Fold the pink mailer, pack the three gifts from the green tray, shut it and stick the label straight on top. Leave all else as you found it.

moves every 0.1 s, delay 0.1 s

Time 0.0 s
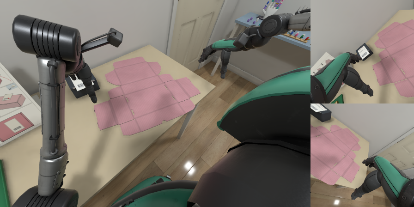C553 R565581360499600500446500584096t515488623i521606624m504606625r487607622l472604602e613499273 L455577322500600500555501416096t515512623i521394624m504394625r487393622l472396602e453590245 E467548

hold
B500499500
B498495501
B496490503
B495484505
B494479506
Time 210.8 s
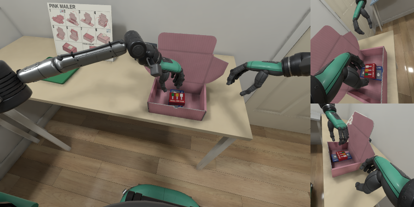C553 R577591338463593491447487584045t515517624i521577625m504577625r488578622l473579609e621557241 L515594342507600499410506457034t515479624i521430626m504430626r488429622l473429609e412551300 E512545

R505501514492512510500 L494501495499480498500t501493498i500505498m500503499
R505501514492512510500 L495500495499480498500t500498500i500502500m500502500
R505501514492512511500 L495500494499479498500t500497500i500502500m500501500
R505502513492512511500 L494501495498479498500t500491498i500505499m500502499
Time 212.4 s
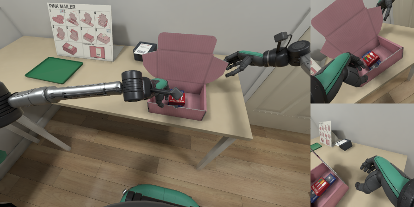C553 R578594369430570490485499599045t515517624i521577625m504577625r488578622l473579609e602560268 L507603332517599504468509406022t515472624i521435625m504435625r488434622l473432609e406559293 E512545

R478504505499500499500e496500503 L501518501t501490498i500505499m500502500
R472505506e494500505 L501521501t500498500i500502500
R473503507 L501519499t500495498i500504499m500502499
R483503504 L500511499500500501500t499504501i500499500m500501500
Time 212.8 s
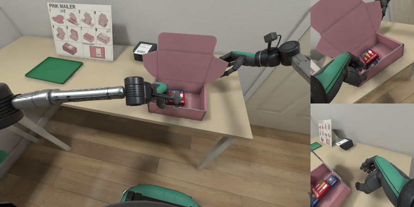C553 R571596370430571489485500599045t515517624i521577625m504577625r488578622l473579609e601560268 L508609332517599503467509406012t516465623i521439625m504437625r488437622l473435609e407560293 E512545

R493501501
L500500500
Lt500499500i500501500m500502500r500503500l500502500
Lt500495500i500504500m500505500r500506500l500505500
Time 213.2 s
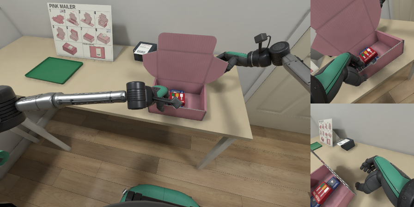C553 R566597371430571489485501599045t515517624i521577625m504577625r488578622l473579609e600561269 L508612332516599503467508406015t515468624i521438625m504438625r488437622l473435609e407561293 E512545

hold
Lt500496500i500504500m500505500r500506500l500505500
L500499500t500496500i500504500m500505500r500506500l500505500
Lt500496500i500504500m500505500r500506500l500505500
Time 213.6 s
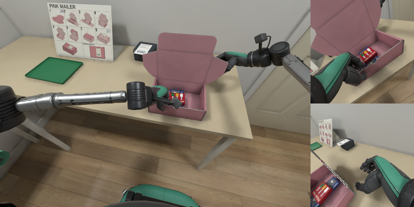C553 R566597371430571489485500599045t515517624i521577625m504577625r488578622l473579609e600561269 L508612332516599503467508406006t515463624i521442625m504443625r488443622l473440609e407561293 E512545

Lt500496500i500504500m500505500l500505500
Lt500501500i500504500
Lt501493498i499503499m500501499r500502500l500504500
Lt502480492i499508496m500504497
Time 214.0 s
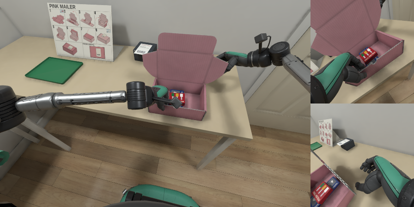C553 R566597371430571489486500599045t515517624i521577625m504577625r488578622l473579609e600561269 L508612332516599503467508406001t515462625i521445626m504448626r488449622l473446609e407561293 E512545

Lt504469485i499513493m500506496
R500499500 Lt504469484i499515493m500508496r501505497
Li499516493r501506497
Lt503471486
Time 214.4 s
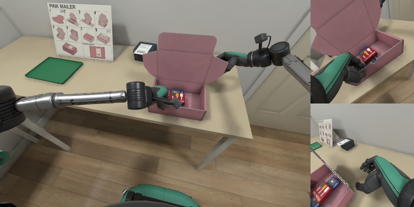C553 R566597371430571489486500599045t515517624i521577625m504577625r488578622l473579609e600561269 L508612332516599503467508406000t516458624i521446625m503448625r487449622l473449609e407561293 E512545

hold
Lt502471485
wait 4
Li496517492
hold
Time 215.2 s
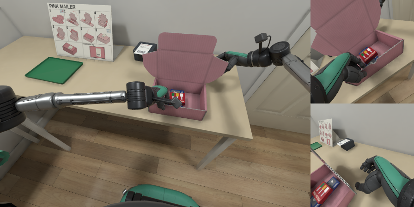C553 R566596372430571489485500599045t515517624i521577625m504577625r488578622l473579609e600561269 L508612332516599503467508406000t516459624i524446625m503448625r487450622l473449609e407561293 E512545

hold
R499500496 L500502500
R498500491 L499505500t499469485i491516492
R496499481505500499500
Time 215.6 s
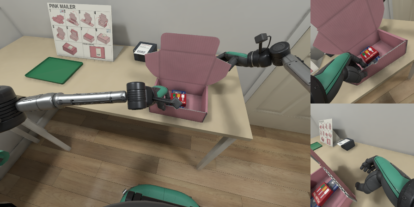C553 R566597371430571489485500599045t515517624i521577625m504577625r488578622l473579609e600561269 L508612332516599504467509406000t518460624i528448625m503449624r487451622l473449609e407561293 E512545

R493497473510500498500 L499505500499500500500
R486499471509500498500
R479500477503500500500 Lt499469484i493517491m502507496
R471501488496500502500t502497501
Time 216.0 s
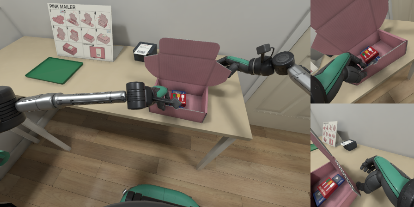C553 R562597361432574497486491599042t512520623i521577625m504577625r488578622l473579609e609565257 L508612332516599503467508406000t518460624i526448624m503449625r487450622l473449609e407561293 E512545

R467502500491500502500t505495501e494496511
R465502511491499502500t507492502e486496522
R473502514494500502500t507490502e485497522 Li495514493m500506497r501506497l501502499
R496499501497500501500t506489502
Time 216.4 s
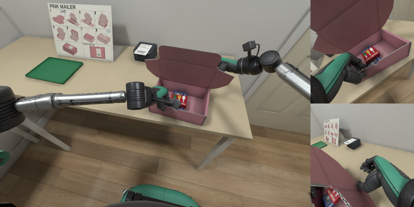C553 R551596361431571490485500599040t513522624i521577625m504577625r488578622l473579609e608564259 L508612332516599503466508406000t517461624i524449624m505449624r487450622l472448609e407561293 E512545

R522494486t505490501
R542492486t503490501 Lt500468484i500511495r502507497
R549490496t500489500
R549486504500500500500t498490500 L499505502
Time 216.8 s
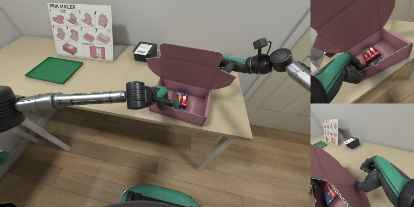C553 R560594358430571489486501599044t519518625i521577625m504577625r488578622l473579609e610563257 L508612332516599503466508406000t516461624i520449624m505448625r487449622l472448609e407561293 E512545

R544482506501500500500t498492500
R528486504t497499500
Rt497504500
Rt498506499 Lt499470485i499513494r501508496l502502499
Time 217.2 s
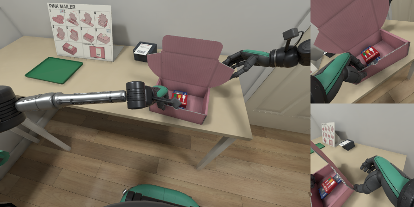C553 R575588360430571490486500599051t516510625i521577625m504577625r488578622l473579609e612560257 L508612332516599503466508406000t516460624i520448624m505448625r487449622l472448609e407561293 E512545

Rt499505499
R500500501t500503500
Li501512495
R504502503 L498504500t499484494i501506498m500504498r501504498l501501500
R512506507500499500500 L498502500t501500500i500501500m500501500r501500500l501500500
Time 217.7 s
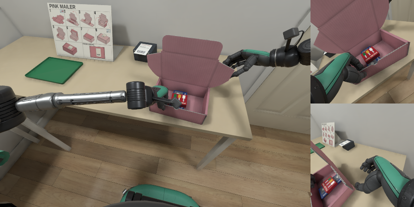C553 R575588360430571490486500599046t515516624i521577625m504577625r488578622l473579609e612560257 L508612332516599503466509406000t516460624i519448624m505448625r487449622l473448609e407561293 E512545

R514508512 L498500500t500501500i499499500m500499500r500499500l500499500
R508509515500501500500 L499498500t500501500i499499500m500499500r500499500l500498500
R500508518 L508497498t499501499i500498499m500498499r500498500l500498500
R495508520500502500500 L525496494t499502500i500497500m500497500r500497500l500497500
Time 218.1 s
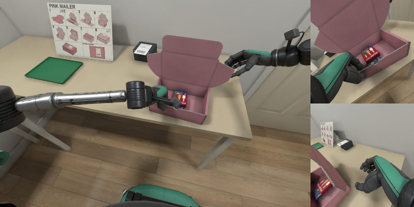C553 R579590364430571490486500599045t515517625i521577625m504577625r488578622l473579609e608560262 L508612332516599503467508406001t516462624i518446625m505446625r487447622l473447609e407561292 E512545

R489506518501502499500 L539497491t499508500i500491501m500492500r500490499l500488500
R484505511502501499500 L545498491t500510500i501491501m500490500r501491499l500488500e541511517
R479502505503499499500 L545499490t500510499i502493500r501492499l500491500e543509515
R476500501504498499500 L545499490t500504500i502497500m499496500r500495500l500496500e544509512
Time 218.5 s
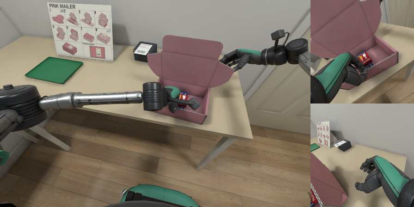C553 R577593370430571492488499599045t515517625i521577625m504577625r488578622l473579609e602560268 L519611330516599503467508406012t515468624i518440625m505441625r487441622l473439609e419565298 E512545

R480500500504498499500 L535500492t500499500r500497500l500498500e535508507
R490500499 L518499496
L504499499
Lt500498500
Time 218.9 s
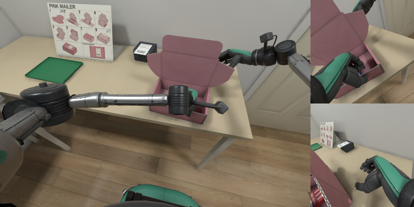C553 R568594371431572494485494599045t515517625i521577625m504577625r488578622l473579609e602561267 L535611326515599503467508406023t515473624i521435625m504435625r487434621l473432609e433568302 E512545

Lt500499500i500504500m500504500r500504500l500505500
R500500500 L500500500
Li500504500m500505500r500504500l500505500
Li500504500m500505500r500504500l500505500
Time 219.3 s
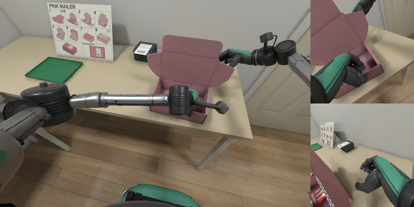C553 R568593371431572494485494599045t515517625i521577625m504577625r488578622l473579609e602561267 L535611326516599503467508406021t515473624i521437625m504437625r487436621l472435609e433568301 E512545

Li500504500m500504500r500504500l500505500
Li500505500m500505500r500504500l500506500
Li500505500m500505500r500505500l500506500
Li500505500m500505500r500505500l500505500
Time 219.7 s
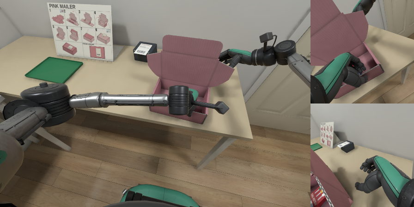C553 R568594371431572494485494599045t515517625i521577625m504577625r488578622l473579609e602561267 L535611326516599503467508406015t515473624i521443625m504443625r487442621l472442609e433568301 E512545

Li500505500m500504500r500505500
Lt500493499i500501499m500500499r500506500l500503500
Lt501484496i500505497m500501498
Lt503473491i499510495m501504497
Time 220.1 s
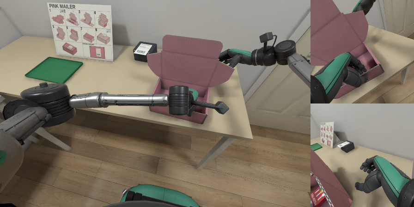C553 R568594371431572494485494599045t515517625i521577625m504577625r488578622l473579609e602561267 L535611326516599503467508406009t515472624i521448625m504448625r487448622l472447609e433568301 E512545

Lt503472488i499512494m501506497
Li499514493r501505498
Lt503476489i500517492m500507497l500502500
Lm500508497
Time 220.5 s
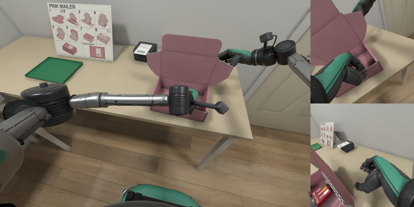C553 R568594371431572494485494599045t515517625i521577625m504577625r488578622l473579609e602561267 L535611326516599503467508406000t516462622i519450624m504450623r487451622l472450610e433568301 E512545

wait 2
R503499493500502500500 L500502499
R507499487501504500500e519501480 L500505499
R509499482502505500500 L500507499
R508499482502505500500 L500509499
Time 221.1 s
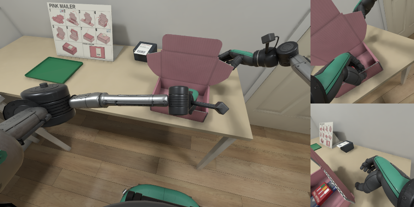C553 R569594370431572495487494599045t515517625i521577625m504577625r488578622l473579609e606562263 L535611326516599503467508406000t516462623i520450624m504451624r488451621l472451610e433568301 E512545

R503499482503503499500 L499510499
R497500482505501499500
R493501481505500499500
R492502482504500499500
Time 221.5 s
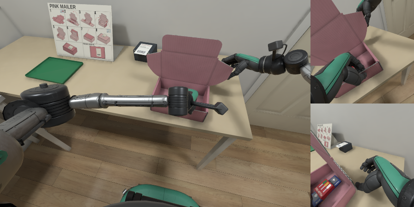C553 R570593362432573503492489599044t515517625i521577625m504577625r488578622l473579609e613563253 L535611327517599504467509406000t516462623i520450624m504451624r488452621l472451610e433568302 E512545

R494501489 Lt503474488i500514494
R497501496t500496500 L500509500
R499501500t500495500
Rt501494500
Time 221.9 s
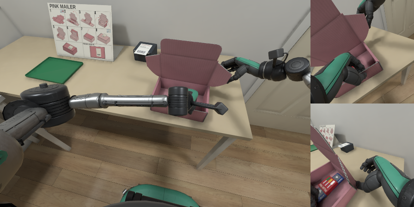C553 R568594357433574506493486599041t514521624i521577625m504577625r488578622l473579609e616563248 L535611327516599504467509406000t516462623i520450624m504451624r488452621l472451610e433568302 E512545

Rt502493500
R498501499t502492501
R489503493502499500500t502492501
R477506488504499499500t502492501
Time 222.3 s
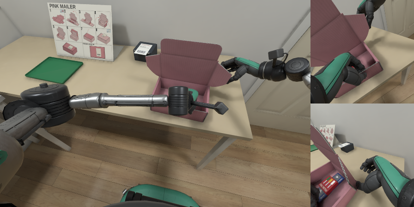C553 R568594356433574505492486599042t514520624i521577625m504577625r488578622l473579609e616563247 L535611327516599504467509406000t516462623i521450624m504451624r488452621l472451610e433568302 E512545

R469506494499500500500t502492501
R467505505493500502500
R468503518492500503500
R475502521494500502500t503499500
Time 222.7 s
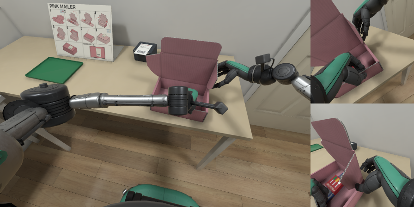C553 R558596355433574504492487599049t514513625i521577625m504577625r488578622l473579609e615564248 L535611327516599504467509406000t516462623i521450625m504451624r488452621l472451610e433568302 E512545

R498499505t503501500e498496507
R523495486t503504500e514492484
R543492484499501500500t502505500e517491479
R549489495498500501500t501505500e509493489
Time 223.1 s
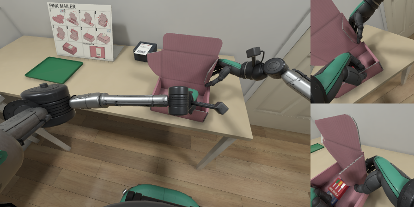C553 R556595356432573500492492599051t516511625i521577625m504577625r488578622l473579609e615563250 L535611327517599503467509406000t516462623i521450624m504451624r488452621l472451610e433568301 E512545

R550485506495500502500t499504500e503491503
R545483509493500502500
R529487506494500502500t498501500
R511494503
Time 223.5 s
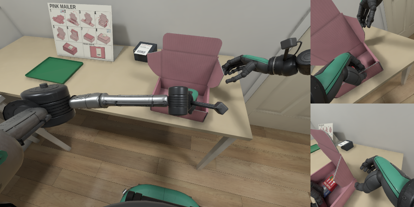C553 R575589355430571496492498600046t516516625i521577625m504577625r488578622l473579609e617560250 L535611327517599504467509406000t516462623i521450625m504451624r488452621l472451610e433568302 E512545

hold
R500500501
hold
hold
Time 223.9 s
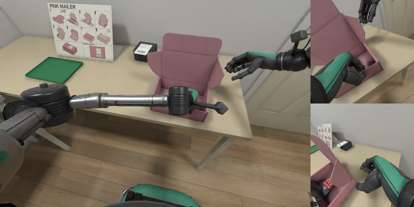C553 R578588356429571495492500600045t515516625i521577625m504577625r488578622l473579609e617559251 L535611327516599504467509406000t516462623i521450625m504451624r488452621l472451610e433568302 E512545

R501501502
R502502502
hold
hold
hold
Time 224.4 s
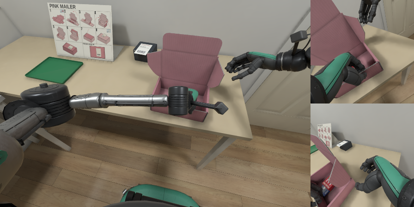C553 R578588356429571495492500600045t515516625i521577625m504577625r488578622l473579609e616559251 L535611327516599504467509406000t516462623i521450625m504451624r488452621l472451610e433568302 E512545

Rt500506500i500494500m500495501r500494500l500496500 L500505499t501486495i500508497m500503499r500502499
Rt500512500i500489500m500490501r500489500l500490500 L500501499t500501500i500501500m500501500r500501500
Rt500505499i500495500m500495500r500494500l500494500 L500500499i500499500m500499500r500499500l500499500
Rt501510498i500496499m500497499r500494500l500494500 L499497498t500501500i500499500m500498500r500498500l500498500
Rt500502500i500498500m500497500r500498500l500498500 L497480497t500501500i500498500m500497500r500497500l500497500
